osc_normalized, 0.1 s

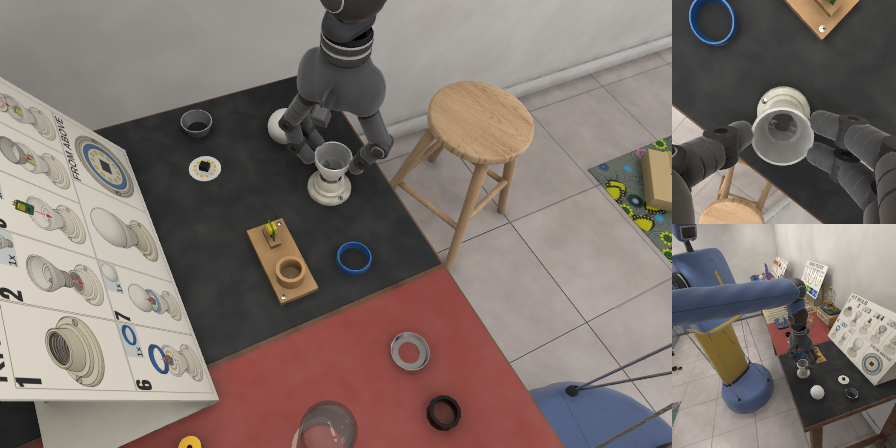R 784 -72 82, -1 2 -100, 100 -1 -1, 47, tips 0 -38 176, 15 31 177, -15 31 176. Camera 639 401 664, 14 -53 -84, -92 -38 9

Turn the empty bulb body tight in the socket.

[0.000, 0.000, 0.000, 0.000, 0.000, 0.000, 0.36, 0.000, -0.112, 0.020, 0.000, 0.079, 0.010, 0.000, 0.078, 0.007]
